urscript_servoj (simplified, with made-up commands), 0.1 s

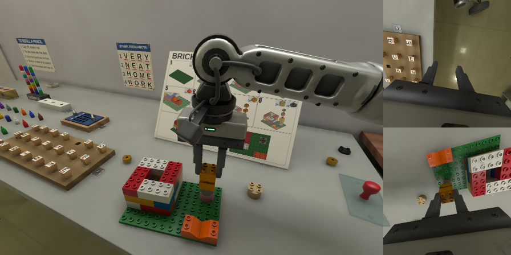R joints 100 21 -81 101 -78 100 -85, 391 -34 89, 0 0 -100, 23 97 0, 30. L joints 128 81 -103 112 -75 110 -86, 340 380 122, 0 0 -100, -87 50 0, 44. Torso joints 217. Base. Head 0 30. Camera 130 0 335, 87 0 -50, 0 -100 0
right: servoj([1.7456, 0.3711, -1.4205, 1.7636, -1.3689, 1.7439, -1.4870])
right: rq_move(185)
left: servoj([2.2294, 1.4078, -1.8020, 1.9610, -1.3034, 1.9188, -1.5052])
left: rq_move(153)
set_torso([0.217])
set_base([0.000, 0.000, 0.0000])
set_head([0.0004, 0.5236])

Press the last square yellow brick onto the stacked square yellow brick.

right: servoj([1.7301, 0.3722, -1.4310, 1.7718, -1.3856, 1.7299, -1.4847])
right: rq_move(255)
left: servoj([2.2286, 1.4065, -1.8026, 1.9595, -1.3037, 1.9181, -1.5057])
set_base([0.000, 0.000, -0.0003])
set_head([-0.0021, 0.5230])
